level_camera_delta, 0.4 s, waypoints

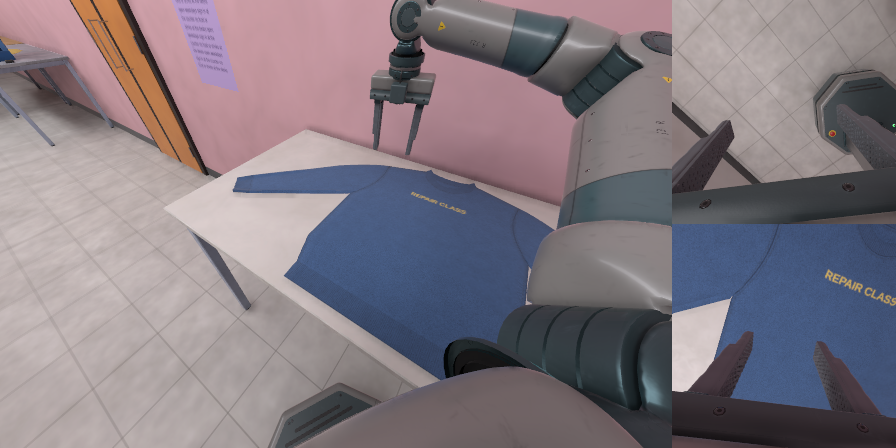R 150 284 564, 4 100 5, 93 -2 -37, 75. L -549 205 23, 0 100 0, 91 0 41, 128. Base. Head -24 46. Camera 1304, 0 72 70, 100 0 0

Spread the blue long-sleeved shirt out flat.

R595560619504520500500 B500500500
